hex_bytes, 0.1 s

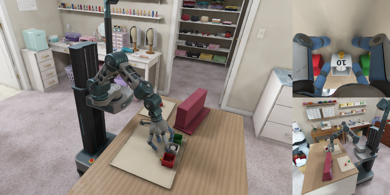R 125 707 721, 27 96 -11, 90 -21 38, 77, tips 0 -46 158, 44 0 157, 0 51 158, -50 0 158. Base. Camera 744, 2 50 87, 100 -5 0

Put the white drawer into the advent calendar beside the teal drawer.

8008008008008008009C58008008008008008008007F4801800800800800800800
